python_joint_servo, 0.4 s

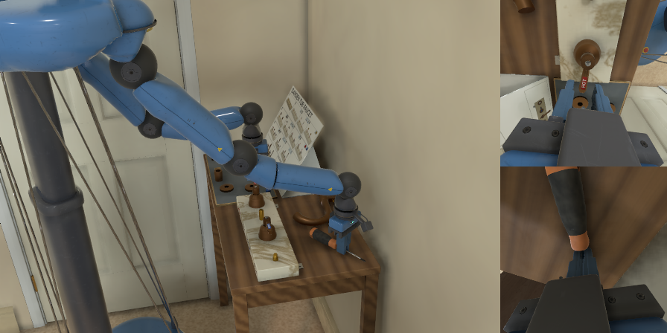R joints 32 35 40 2 -77 -130, 533 -491 15, -1 4 -100, 99 12 0, 5. L joints -39 30 70 0 -100 -87, 496 -117 129, 0 0 -100, -81 58 0, 32. Torso joints 786. Base. Camera -456 -1406 1009, 52 72 -47, 79 -61 -6
right.servo_j([0.562, 0.612, 0.701, 0.036, -1.342, -2.261])
right.gripper.move(0.005)
left.servo_j([-0.675, 0.524, 1.219, -0.001, -1.745, -1.514])
left.gripper.move(0.032)
torso.move(0.786)
base.move(0.000, 0.000, 0.000)

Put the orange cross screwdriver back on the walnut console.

right.servo_j([0.559, 0.607, 0.708, 0.030, -1.339, -2.257])
right.gripper.move(0.024)
left.servo_j([-0.675, 0.524, 1.221, -0.001, -1.746, -1.514])
